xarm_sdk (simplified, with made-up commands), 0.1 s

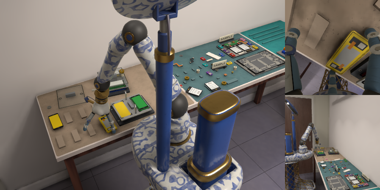R 367 223 25, 2 17 -98, -8 -98 -17, 142, tips 0 -82 147, 71 41 147, -71 41 147. Base. Camera -598 571 1046, 65 -41 -64, -56 -83 -4
arm.set_servo_cartesian([367.2, 223.2, 24.7, -170.1, -0.1, -4.8])
arm.set_gripper_position(850)
arm.move_thumb(0.0, -82.2, 146.9)
arm.move_index(70.6, 40.6, 146.9)
arm.move_middle(-71.0, 41.1, 147.0)
base.move(0.0, 0.0, 0.0)

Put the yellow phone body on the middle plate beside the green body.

arm.set_servo_cartesian([367.2, 223.3, 24.8, -170.1, -0.1, -4.8])
arm.move_thumb(0.0, -82.7, 147.0)
arm.move_index(66.4, 38.2, 146.3)
arm.move_middle(-68.1, 39.5, 146.3)
base.move(0.0, 0.1, 0.0)
